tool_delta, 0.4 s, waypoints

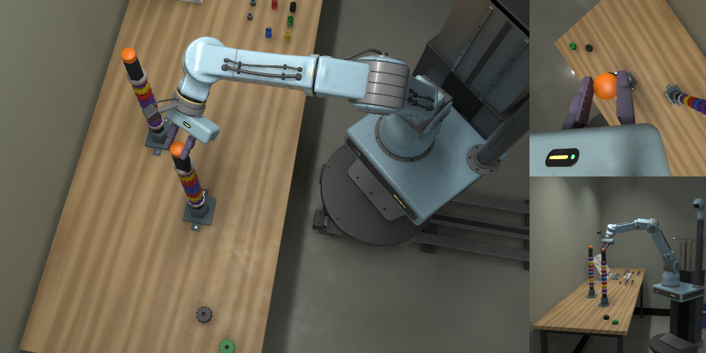R -182 1051 453, -41 71 -57, -81 1 59, 30. Base. Camera 2211, 1 94 34, 100 -1 0

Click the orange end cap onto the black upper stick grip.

R498500502500500500514 B500500500
